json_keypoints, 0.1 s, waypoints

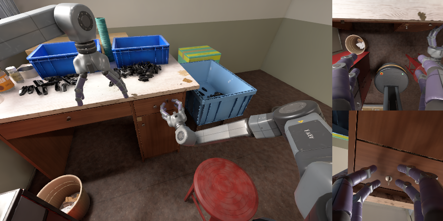R 792 -251 59, 100 -1 0, 1 97 -26, 51, tips 22 -36 175, 22 35 176, -22 30 176, -22 -29 176. L 664 81 288, 0 0 -100, 0 -100 0, 151, tips 22 88 176, 22 -88 176, -22 -88 176, -22 88 176. Camera 131 -25 622, 72 -22 -66, -29 -96 0
{"right": {"points": [671.5, -249.6, 58.8, 791.2, -284.8, 68.4, 791.8, -216.3, 49.8], "thumb": [22.1, -35.7, 175.4], "index": [22.1, 34.5, 176.4], "middle": [-22.1, 29.8, 176.2], "ring": [-22.1, -29.2, 175.6]}, "left": {"points": [663.7, 81.3, 407.7, 663.7, -4.3, 287.7, 663.6, 167.0, 287.7], "thumb": [22.1, 87.6, 175.9], "index": [22.1, -87.6, 175.9], "middle": [-22.1, -87.6, 175.9], "ring": [-22.1, 87.7, 175.9]}}

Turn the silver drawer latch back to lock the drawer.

{"right": {"points": [626.2, -248.4, 58.8, 745.8, -283.5, 67.6, 746.6, -216.3, 50.0], "thumb": [22.1, -34.7, 175.4], "index": [22.1, 34.9, 176.5], "middle": [-22.1, 32.0, 176.2], "ring": [-22.1, -31.5, 175.5]}, "left": {"points": [663.5, 81.5, 408.0, 663.7, -4.1, 288.0, 663.5, 167.2, 288.0]}}
